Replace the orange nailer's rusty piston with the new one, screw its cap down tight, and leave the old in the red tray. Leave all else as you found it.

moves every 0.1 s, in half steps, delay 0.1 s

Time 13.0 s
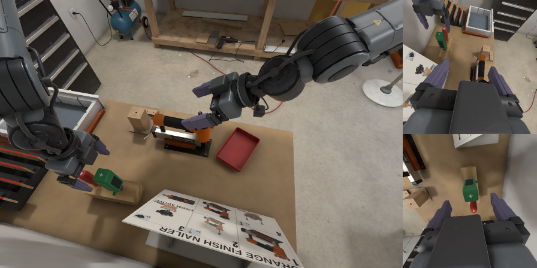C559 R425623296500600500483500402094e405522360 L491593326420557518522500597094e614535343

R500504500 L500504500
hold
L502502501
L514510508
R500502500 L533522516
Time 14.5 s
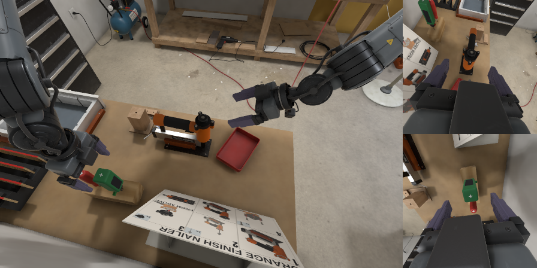C559 R425624296500600500483500402094e405522360 L523616341420557518522500597094e633536364

L500500500
hold
R500502500500500500476
R500518500
R498540499500502500500
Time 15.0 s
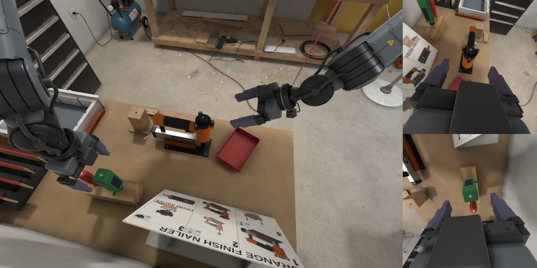C559 R425625296500600500482500402091e405523360 L523616341420557518522500597094e633536364

R500564500
R500580500
R500584500
R500580500
R500564500
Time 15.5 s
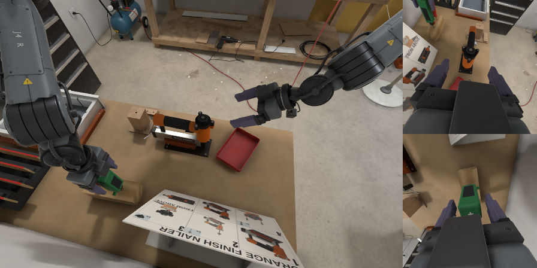C559 R425647296500600501482501402070e413538359 L523616341420557518522500597094e633536364

R500548500
R498526499
hold
hold
hold
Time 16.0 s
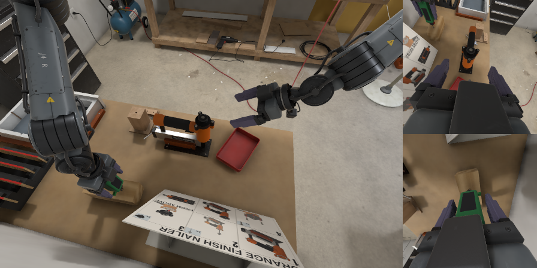C559 R425652296500600500482500402070e416543359 L523616341420557518522500597094e633536364

R500500500
R500500500500500500460
R500500500500500500460
R500500500500500500460
R500500500500500500460
R500500500500500500460
R500500500500500500490
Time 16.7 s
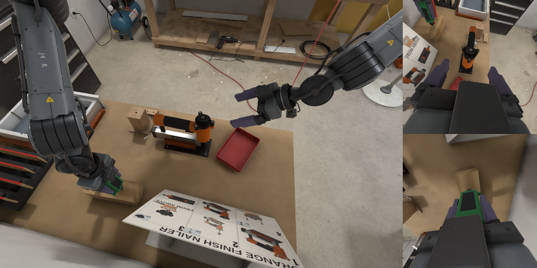C559 R425652296500600500482500402046e416543359 L523616341420557518522500597094e633536364

R500490500500500500490
R500466500500500500490
R498438499
R500418497
R501404498e467432499
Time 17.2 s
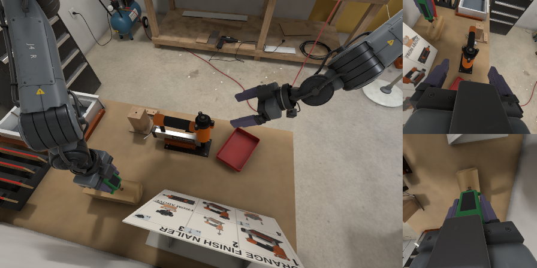C559 R425643296500600500482500402046e410534359 L523616341420557518522500597094e633536364

R500394500e469424502
R502392501
R507392505
R522400513
R542414527
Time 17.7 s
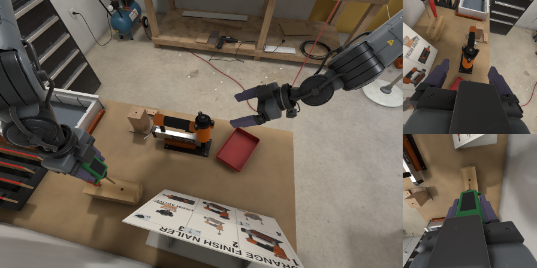C559 R426615297500600500482500402046e402516362 L523616341420557518522500597094e633536364

R563432542e490450510
R578456553500502500500e501454506
R586472558e510466500
R588478560e517466497
R588478560503502500500e523466495
